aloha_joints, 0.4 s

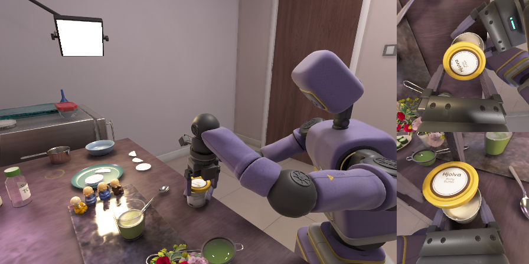R joints 67 13 -35 84 -102 66 -37, 500 66 20, 22 88 -42, 97 -24 0, 56. L joints 111 29 -72 76 -89 103 -11, 484 101 71, 7 -12 -99, -86 -52 0, 66. Torso joints 112. Camera 442 595 395, 9 -94 -32, -100 -9 -2
[1.946, 0.503, -1.255, 1.318, -1.553, 1.804, -0.193, 0.97, 1.169, 0.221, -0.611, 1.458, -1.781, 1.144, -0.640, 0.83, 0.112]

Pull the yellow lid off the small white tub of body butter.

[1.953, 0.772, -1.357, 1.653, -1.462, 1.812, -0.069, 0.92, 1.207, 0.165, -0.625, 1.345, -1.780, 1.124, -0.689, 0.77, 0.114]
